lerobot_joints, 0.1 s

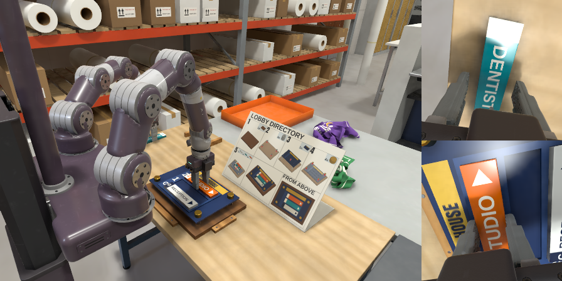R joints -21 24 37 96 0 23 110, 392 -63 68, 0 0 -100, -100 0 0, 37. L joints 33 57 20 62 1 41 -32, 480 463 24, 2 0 -100, 3 -100 0, 60. Torso joints 733. Base. Camera -157 -745 714, 58 67 -47, 76 -65 2
{"right_j1.pos": -20.6, "right_j2.pos": 24.0, "right_j3.pos": 37.3, "right_j4.pos": 96.2, "right_j5.pos": 0.3, "right_j6.pos": 22.7, "right_j7.pos": 110.3, "right_grip.pos": 39, "left_j1.pos": 33.3, "left_j2.pos": 56.5, "left_j3.pos": 19.7, "left_j4.pos": 62.4, "left_j5.pos": 0.8, "left_j6.pos": 40.8, "left_j7.pos": -32.0, "left_grip.pos": 64, "t1.pos": 732.9, "forward.pos": 0.0, "left.pos": 0.0, "turn_left.pos": 0.0}

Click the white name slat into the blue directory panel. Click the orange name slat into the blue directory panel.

{"right_j1.pos": -20.6, "right_j2.pos": 25.2, "right_j3.pos": 37.8, "right_j4.pos": 95.7, "right_j5.pos": 0.4, "right_j6.pos": 21.6, "right_j7.pos": 110.3, "right_grip.pos": 29, "left_j1.pos": 33.3, "left_j2.pos": 56.6, "left_j3.pos": 19.6, "left_j4.pos": 62.2, "left_j5.pos": 0.8, "left_j6.pos": 41.1, "left_j7.pos": -31.9, "left_grip.pos": 64, "t1.pos": 731.3, "forward.pos": -0.1, "left.pos": 0.0, "turn_left.pos": 0.0}
